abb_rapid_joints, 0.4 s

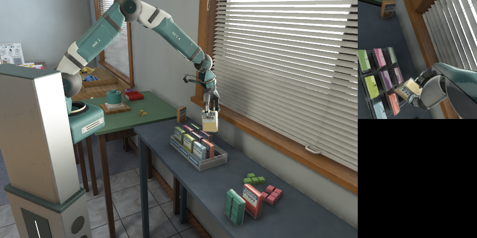R joints 47 38 93 29 -37, 446 -423 207, -39 -11 -91, 90 -25 -36, 19, tips 15 29 124, 21 64 126, 4 64 125. Torso joints 777. Base. Camera -582 -727 643, 84 37 -39, 41 -91 2
MoveAbsJ [46.8,37.7,93.4,29.4,-37.3], vmax, fine, tool0;
g_MoveTo 19.4;
Set_thumb [15.5,29.5,123.7];
Set_index [20.8,63.6,125.5];
Set_middle [3.6,64.3,125.1];
Set_torso [777.0];
Set_base [0.0,0.0,0.0];

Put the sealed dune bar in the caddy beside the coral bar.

MoveAbsJ [51.3,43.1,92.5,20.6,-16.6], vmax, fine, tool0;
g_MoveTo 4.6;
Set_thumb [17.6,53.9,114.8];
Set_index [20.1,44.4,118.5];
Set_middle [4.4,54.4,120.9];
